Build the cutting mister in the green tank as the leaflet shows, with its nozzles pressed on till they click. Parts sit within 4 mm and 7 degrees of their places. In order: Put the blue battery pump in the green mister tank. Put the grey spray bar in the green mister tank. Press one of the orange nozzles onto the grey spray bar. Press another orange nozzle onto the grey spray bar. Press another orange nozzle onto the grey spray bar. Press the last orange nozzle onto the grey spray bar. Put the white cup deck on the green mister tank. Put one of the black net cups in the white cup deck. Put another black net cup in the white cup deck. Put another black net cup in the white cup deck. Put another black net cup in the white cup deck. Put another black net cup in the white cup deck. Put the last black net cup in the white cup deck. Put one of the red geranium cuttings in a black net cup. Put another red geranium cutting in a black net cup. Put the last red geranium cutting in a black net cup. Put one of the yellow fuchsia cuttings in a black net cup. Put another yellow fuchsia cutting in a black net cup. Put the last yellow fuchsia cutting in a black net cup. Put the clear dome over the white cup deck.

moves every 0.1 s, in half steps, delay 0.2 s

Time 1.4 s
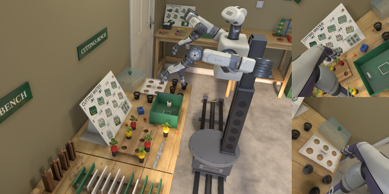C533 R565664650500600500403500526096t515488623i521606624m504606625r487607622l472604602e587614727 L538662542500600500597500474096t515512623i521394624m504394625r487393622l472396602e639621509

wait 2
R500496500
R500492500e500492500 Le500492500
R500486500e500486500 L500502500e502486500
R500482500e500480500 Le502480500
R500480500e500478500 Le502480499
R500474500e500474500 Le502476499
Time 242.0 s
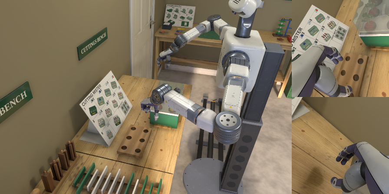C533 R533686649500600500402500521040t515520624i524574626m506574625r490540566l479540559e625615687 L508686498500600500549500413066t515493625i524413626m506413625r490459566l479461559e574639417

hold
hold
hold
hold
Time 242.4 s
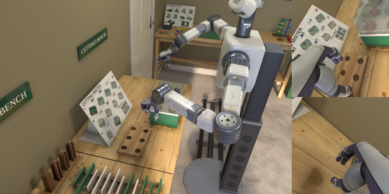C533 R533686649500600500402500521040t515520624i524574626m506574625r490540566l479540559e625615687 L508686498500600500549500413066t515493625i524413626m506413625r490459566l479461559e574639417

hold
hold
hold
hold
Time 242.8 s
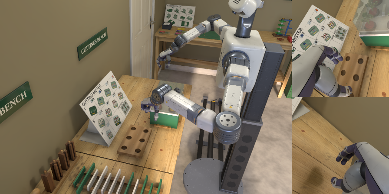C533 R533686649500600500402500521040t515520624i524574626m506574625r490540566l479540559e625615687 L508686498500600500549500413066t515493625i524413626m506413625r490459566l479461559e574639417

done
